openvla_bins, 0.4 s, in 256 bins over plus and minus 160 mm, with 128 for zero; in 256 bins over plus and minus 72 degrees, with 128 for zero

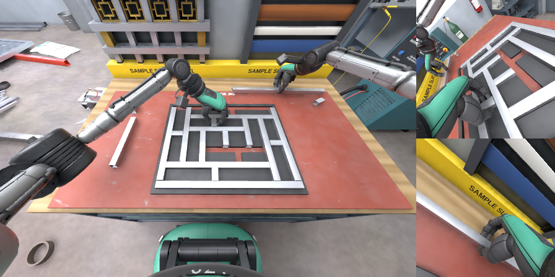R 319 -226 628, 0 56 83, 0 -83 56, 16, tips 15 32 124, 24 63 125, 6 63 125, -9 40 60, -21 39 54. L 23 -63 520, 0 56 83, -100 0 0, 16, tips 15 -31 124, 24 -62 125, 6 -62 125, -10 -43 56, -22 -42 51. Base. Head 0 41. Camera 428, 0 -56 -83

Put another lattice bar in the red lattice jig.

99 121 98 128 128 128 3 128 129 128 128 128 128 128 128 128 127 129 127 128 129 127 128 124 123 128 128 128 60 128 134 128 128 123 128 128 125 128 128 128 128 128 128 128 128 128 128 128 128
